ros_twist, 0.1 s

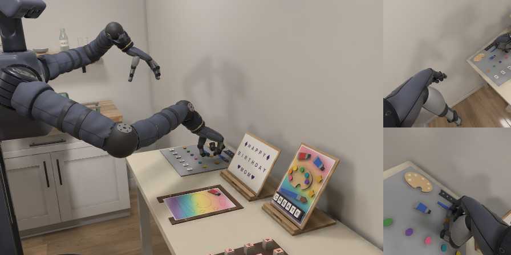R 673 -162 14, 1 0 -100, 100 -1 1, 5, tips 18 32 106, 18 61 108, 7 44 64, -10 41 57, -22 41 52. L 498 168 280, 0 0 -100, -100 0 0, 96, tips 15 12 123, 21 -106 124, 4 -106 125, -13 -107 122, -28 -104 102. Camera 254 -1282 495, 28 91 -29, 95 -30 -4

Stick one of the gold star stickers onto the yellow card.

right_twist: {linear: {x: -0.106, y: -0.114, z: 0.032}, angular: {x: 0.05, y: 0.07, z: -0.08}}
right_gripper: {position: 0.000}
right_thumb: {thumb_x: 0.000, thumb_y: 0.000, thumb_z: 0.000}
right_index: {index_x: 0.000, index_y: 0.000, index_z: 0.000}
right_middle: {middle_x: 0.000, middle_y: 0.000, middle_z: 0.000}
right_ring: {ring_x: 0.000, ring_y: 0.000, ring_z: 0.000}
right_little: {little_x: 0.000, little_y: 0.000, little_z: 0.000}
left_twist: {linear: {x: 0.000, y: 0.000, z: 0.000}, angular: {x: 0.00, y: 0.00, z: 0.00}}
left_gripper: {position: 0.096}
left_thumb: {thumb_x: 0.000, thumb_y: 0.000, thumb_z: 0.000}
left_index: {index_x: 0.000, index_y: 0.000, index_z: 0.000}
left_middle: {middle_x: 0.000, middle_y: 0.000, middle_z: 0.000}
left_ring: {ring_x: 0.000, ring_y: 0.000, ring_z: 0.000}
left_little: {little_x: 0.000, little_y: 0.000, little_z: 0.000}
